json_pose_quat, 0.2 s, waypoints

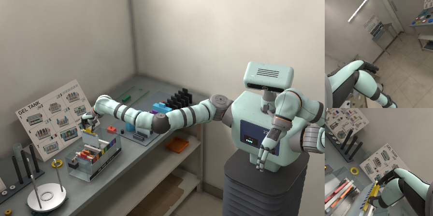R 436 -740 1081, 2 -9 -100, 15 -98 9, 20, tips 13 17 105, 13 60 105, 6 37 53. L 454 188 1352, 0 0 -100, -100 0 0, 81, tips 13 10 103, 18 -89 104, 3 -90 105. Base. Camera 1420 576 2203, -64 -55 -54, -62 78 -4
{"right": {"position": [0.436, -0.740, 1.081], "rotation": [0.044, 0.996, 0.075, 0.005], "gripper": 0.020, "thumb": [0.013, 0.017, 0.105], "index": [0.013, 0.060, 0.105], "middle": [0.006, 0.037, 0.053]}, "left": {"position": [0.454, 0.188, 1.352], "rotation": [0.001, -0.707, 0.707, 0.000], "gripper": 0.081, "thumb": [0.013, 0.010, 0.103], "index": [0.018, -0.089, 0.104], "middle": [0.003, -0.090, 0.105]}, "base": [0.000, 0.000, 0.000]}

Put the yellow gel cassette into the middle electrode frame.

{"right": {"position": [0.436, -0.739, 1.067], "rotation": [0.038, 0.996, 0.075, 0.005], "gripper": 0.004, "thumb": [0.014, 0.028, 0.102], "index": [0.014, 0.048, 0.102]}}
